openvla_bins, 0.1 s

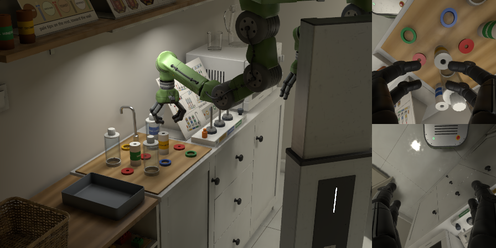R 478 -127 2211, 1 93 38, -96 11 -25, 126, tips 18 -74 147, 18 74 147, -18 74 147, -18 -74 147. L -73 -8 2155, 1 92 38, -97 11 -23, 40, tips 19 28 130, 18 -28 130, -18 -29 131, -18 28 130. Base. Camera 1749, -1 -93 -38

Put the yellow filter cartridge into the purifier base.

128 128 128 128 128 128 255 128 128 128 128 128 128 128 128 128 128 128 128 123 133 128 128 128 128 81 128 128 128 128 128 128 128 128 128 128 128 128 128 128 128
